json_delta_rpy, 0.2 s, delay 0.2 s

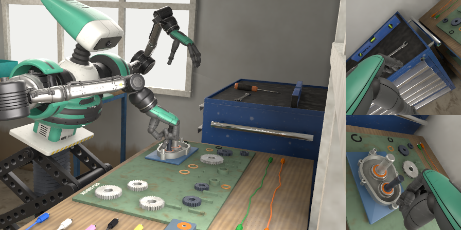R 515 -133 60, 2 1 -100, 79 61 2, 0, tips 21 44 80, 18 43 123, 6 44 74, -10 40 66, -22 39 60. L 378 331 266, 0 0 -100, -100 0 0, 96, tips 15 12 123, 21 -106 124, 4 -106 125, -13 -107 122, -28 -104 102. Base. Camera 962 -1170 422, -37 90 -23, 92 39 5

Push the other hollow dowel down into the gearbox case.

{"right": {"index": {"index_x": -0.6, "index_y": 1.5, "index_z": 0.8}}}
